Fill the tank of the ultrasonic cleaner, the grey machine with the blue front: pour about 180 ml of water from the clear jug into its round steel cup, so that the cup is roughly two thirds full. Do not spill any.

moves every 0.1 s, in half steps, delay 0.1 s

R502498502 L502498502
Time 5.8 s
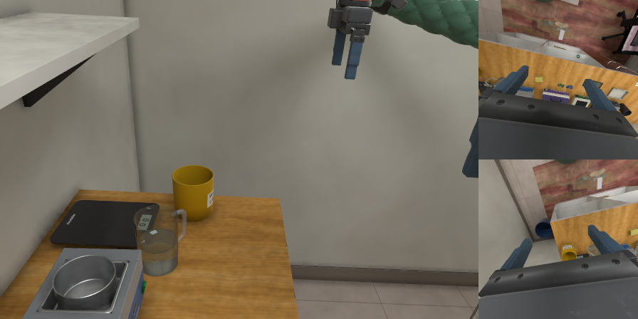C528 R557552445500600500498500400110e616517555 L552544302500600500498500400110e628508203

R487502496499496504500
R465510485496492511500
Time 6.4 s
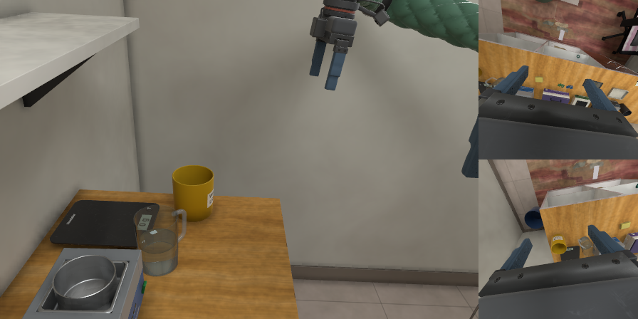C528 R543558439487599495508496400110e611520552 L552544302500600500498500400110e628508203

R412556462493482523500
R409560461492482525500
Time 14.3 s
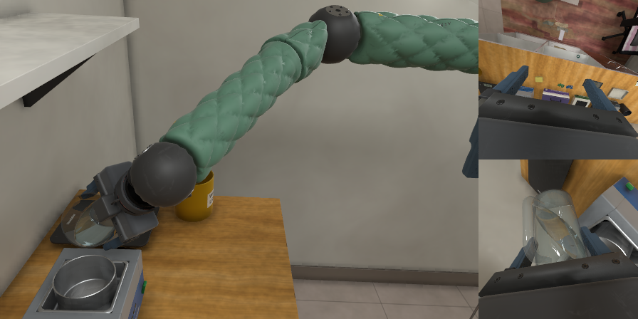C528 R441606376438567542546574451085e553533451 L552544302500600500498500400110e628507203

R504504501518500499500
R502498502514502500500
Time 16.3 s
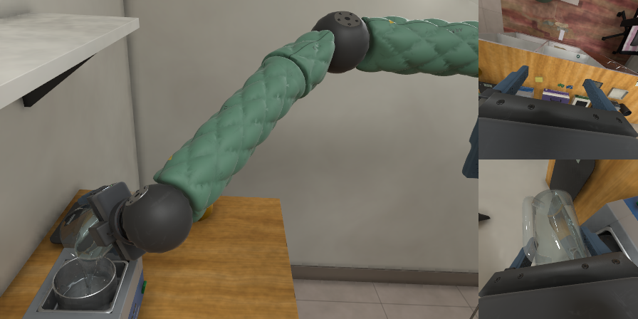C528 R441606375439552560546585474085e553534436 L552544302500600500498500400110e628507203

R504494499508500499500
R504494501506500501500
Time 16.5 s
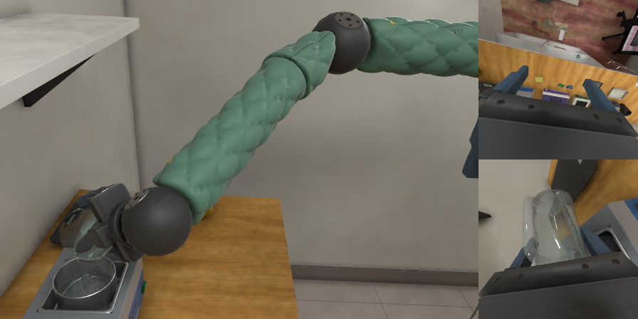C528 R442606375439551561547585477085e553534434 L552544302500600500498500400110e628507203

R502492502506500501500
R502492502506500501500
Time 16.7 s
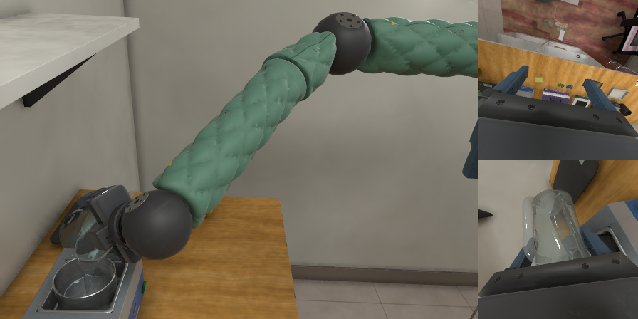C528 R442606375439549562547586478085e553534433 L552544302500600500498500400110e628507203

hold
R504496501500500500500
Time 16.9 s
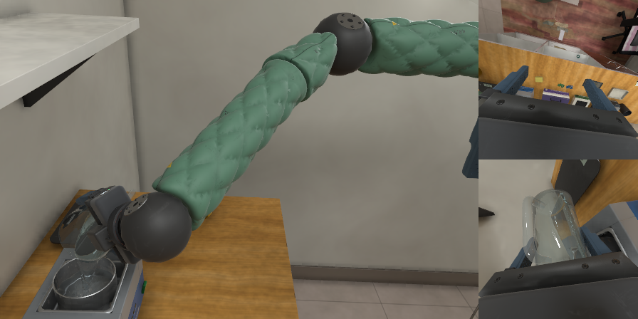C528 R441605375439547563546586480085e553534432 L552544302500600500498500400110e628507203

R505500503490500499500e500516488
R503502508480500499500
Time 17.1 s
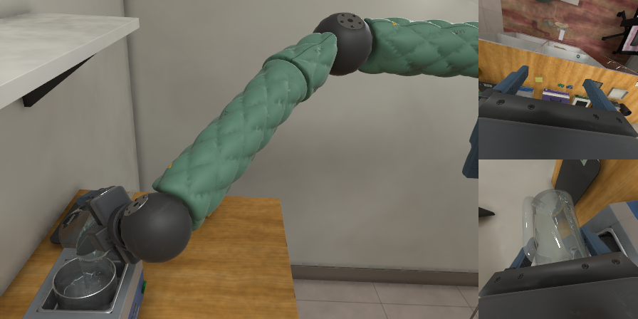C528 R442606375439548563547586479085e553534432 L552544302500600500498500400110e628507203

R502500512470500500500
R503496510466500501500
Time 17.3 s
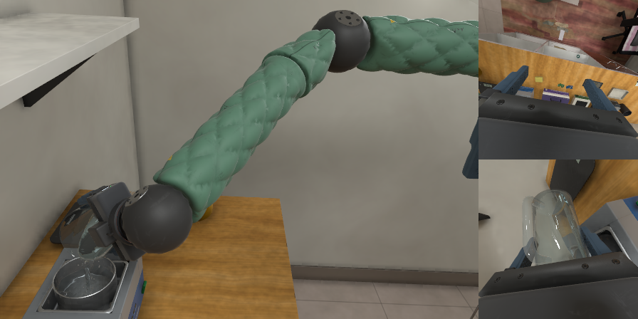C528 R441606375439554558547584472085e553534435 L552544302500600500498500400110e628507203

R503490508462500502500e500510540
R503484506464500501500
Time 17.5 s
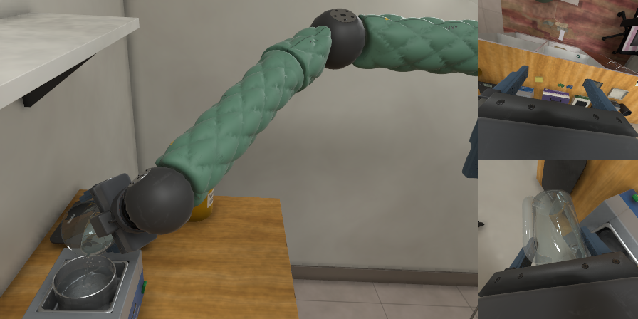C528 R442606376439561551546579461085e553534442 L552544302500600500498500400110e628507203

R503484504464500501500
R502490502464500501500
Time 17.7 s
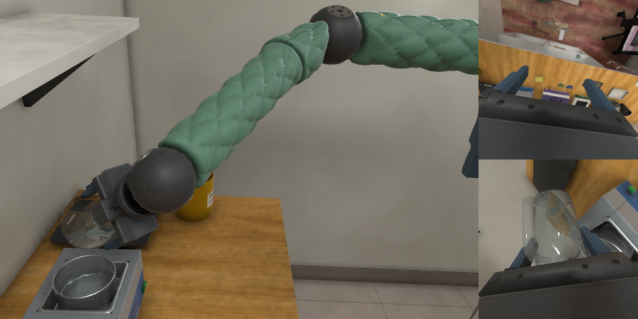C528 R442605377438567542546574450085e553533448 L552544302500600500498500400110e628508203

R502486502462500502500
R502478500462500500500e503516536
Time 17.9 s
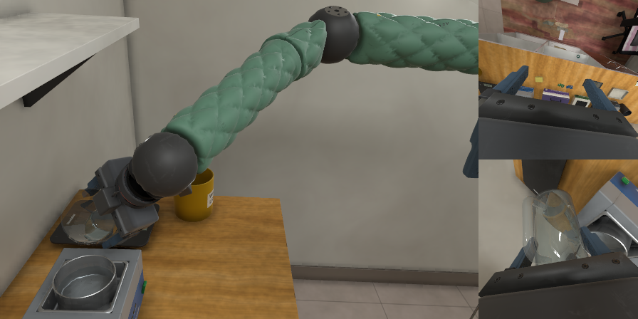C528 R441604376438571533546566441085e553534454 L552544302500600500498500400110e628508203

R502470500462500500500
R504468497466500501500
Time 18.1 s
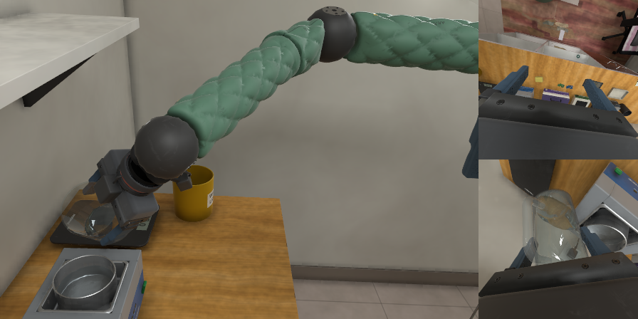C528 R441602376438576522546557432085e554534460 L552544302500600500498500400110e628508203

R504478497472500502500
R502488498482500501500
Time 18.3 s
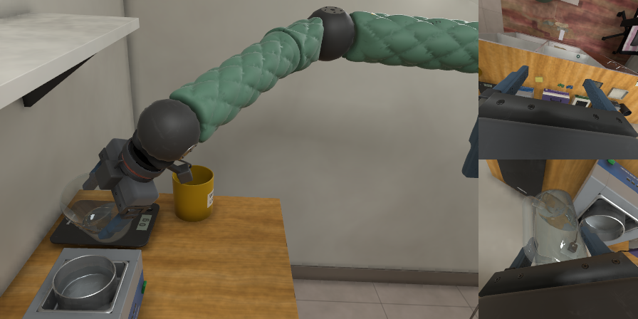C528 R442599375438577513545549425085e555535466 L552544302500600500498500400110e628508203

hold
R502496502498500500500
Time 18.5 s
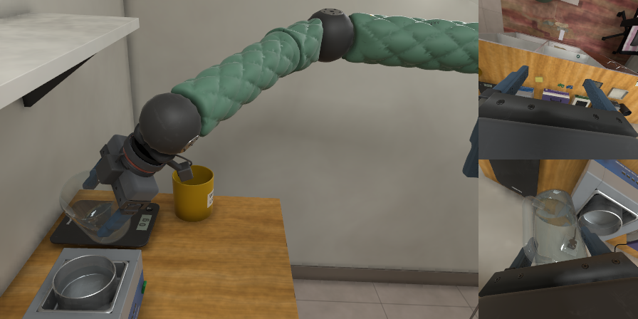C528 R441599375438578509545544423085e555536469 L552544302500600500498500400110e628508203

hold
hold
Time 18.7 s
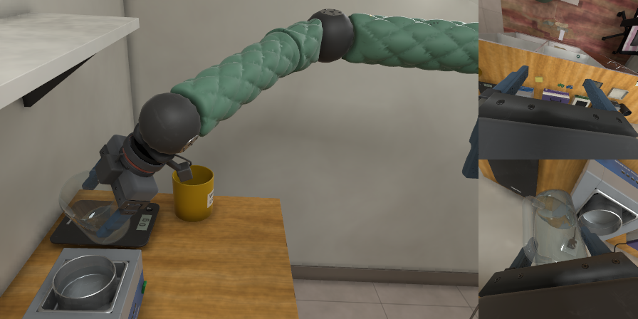C528 R441599375438578508545544423085e555536469 L552544302500600500498500400110e628508203

hold
hold
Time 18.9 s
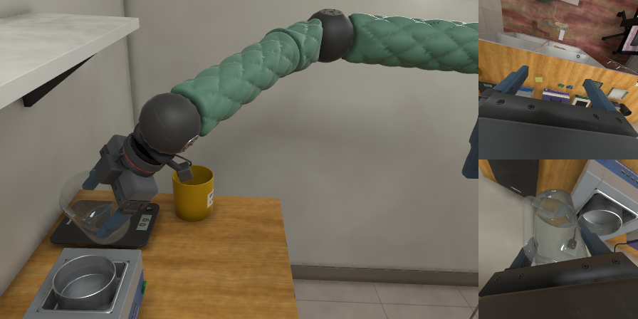C528 R441599375438578508545544423085e555536469 L552544302500600500498500400110e628508203

hold
hold
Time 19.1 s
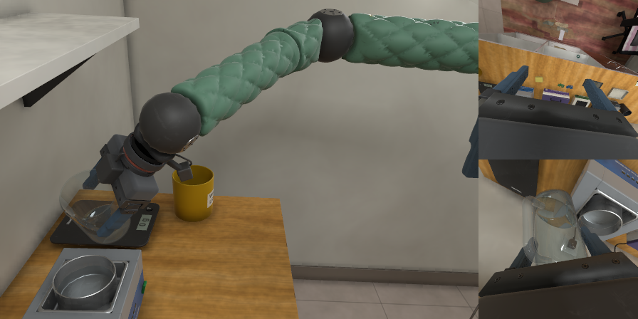C528 R441599375438578508545544423085e555536469 L552544302500600500498500400110e628508203

R519498521496498501500
R536502541490496499500
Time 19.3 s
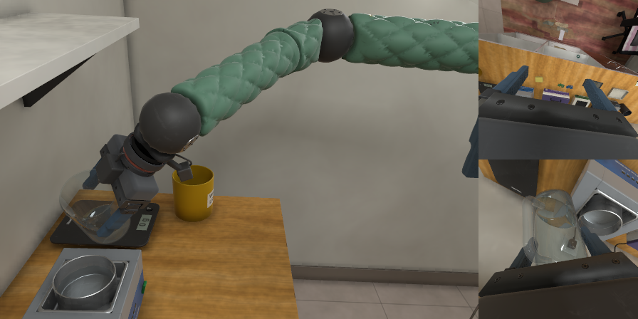C528 R441599375438578508545544423085e555536469 L552544302500600500498500400110e628508203

R549512558480494499500e520524584
R551520559471494498500
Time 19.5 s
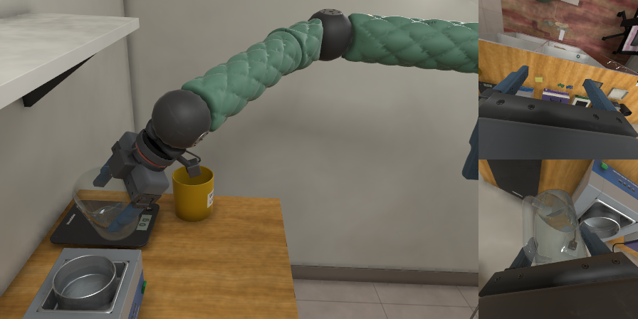C528 R445599379438578505546542422085e557537476 L552544302500600500498500400110e628508203

R546526552465492499500
R540532541461492498500
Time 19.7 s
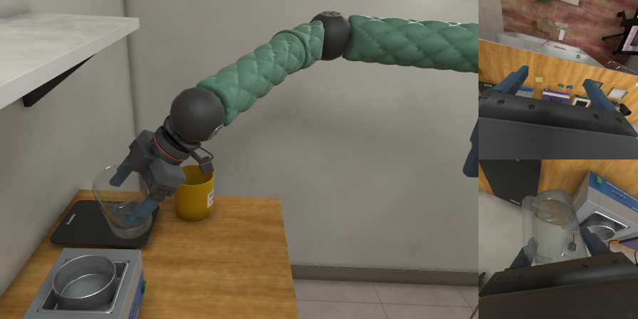C528 R451602386438578493549531418085e560539488 L552544302500600500498500400110e628507203

R535544531461490498500
R533554530463490497500e535570562
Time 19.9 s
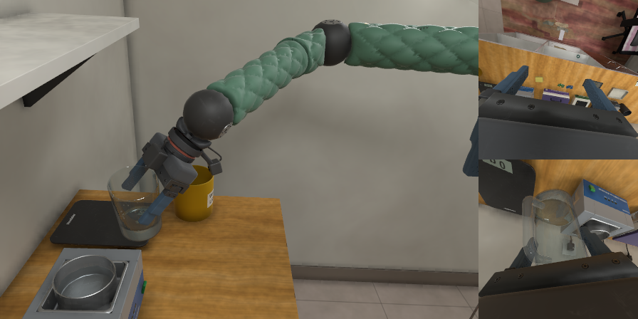C528 R454605389439577483551522417085e565545498 L552544303500600500498500400110e628508203

R530570528467492499500e531570546 L502498500
R526580526474494500500e529570534
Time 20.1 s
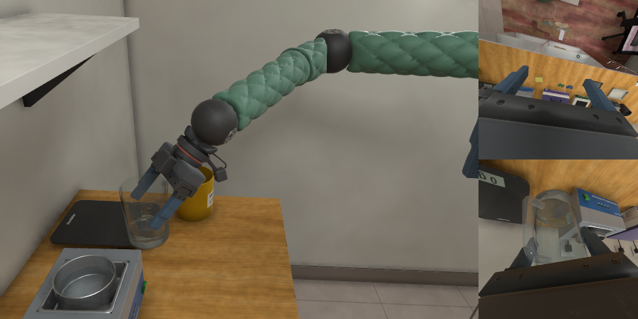C528 R458613392441574468555508417085e569552506 L552544302500600500498500400110e628508203

R521582519e518564512
R512564510494498501500e505546493
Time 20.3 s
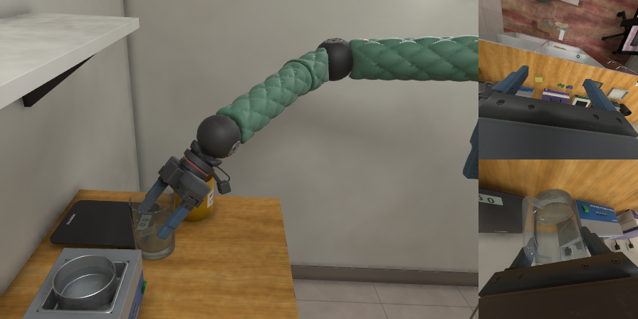C528 R460622395442571461556501417085e573559511 L552544302500600500498500400110e628508203

R507546503
R505528503
